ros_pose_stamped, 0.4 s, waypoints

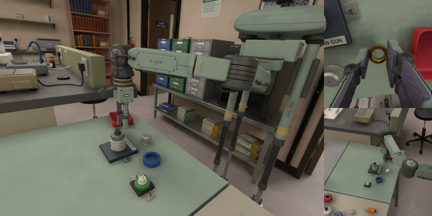R 760 -301 49, 0 0 -100, -34 -94 0, 26. Camera 1071 174 333, -69 -63 -36, -69 72 6
pose: {position: {x: 0.7603, y: -0.3013, z: 0.0494}, orientation: {x: 0.985, y: -0.175, z: -0.001, w: 0.001}}
gripper: {position: 0.0257}

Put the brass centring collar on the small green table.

pose: {position: {x: 0.7601, y: -0.3018, z: 0.0191}, orientation: {x: 0.985, y: -0.172, z: 0.007, w: 0.003}}
gripper: {position: 0.0001}
